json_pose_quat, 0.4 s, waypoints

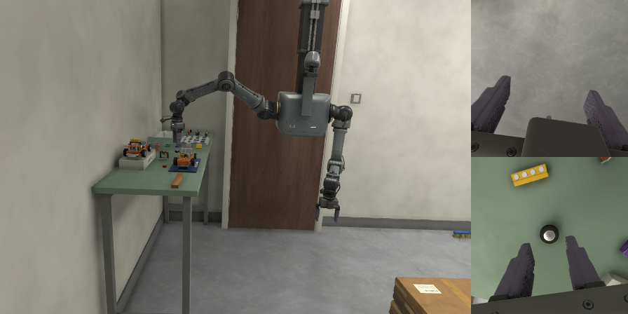R 180 -787 920, 0 0 -100, -83 -56 0, 40. L 450 108 583, 0 0 -100, 0 -100 0, 94. Base. Camera 2078 -379 1325, -97 -2 -25, -3 100 5
{"right": {"position": [0.180, -0.787, 0.920], "rotation": [0.000, 0.882, -0.470, -0.001], "gripper": 0.040}, "left": {"position": [0.450, 0.108, 0.583], "rotation": [0.000, -1.000, 0.000, 0.000], "gripper": 0.094}, "base": [0.000, 0.000, 0.000]}

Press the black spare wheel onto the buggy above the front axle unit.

{"right": {"position": [0.180, -0.787, 0.907], "rotation": [0.001, 0.882, -0.471, -0.002]}, "left": {"position": [0.450, 0.107, 0.583]}}
